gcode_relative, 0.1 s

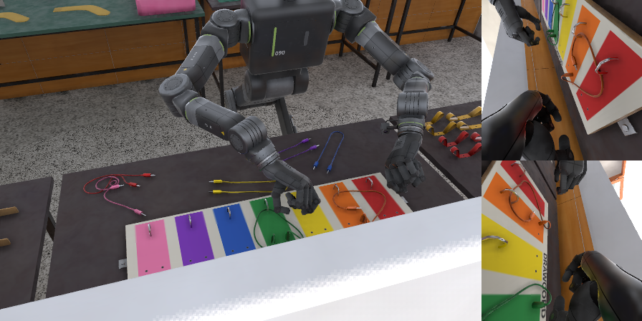R 727 -223 84, 54 -11 -83, 47 87 18, 13, tips 17 27 106, 17 67 108, 6 43 74, -10 41 66, -22 39 60. L 732 86 87, 73 20 -66, -26 96 0, 12, tips 17 -28 107, 17 -67 108, 6 -43 74, -10 -41 66, -21 -39 60. Base. Camera 1252 -490 748, -74 19 -65, 26 96 -1

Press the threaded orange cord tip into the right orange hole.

T1 G91 G1 X-2.2 Y6.3 Z-0.5 A2.2 B1.8 C-2.4 S13.3
T2 G91 G1 X1.6 Y13.0 Z-0.5 A-0.1 B0.6 C-0.5 S12.9
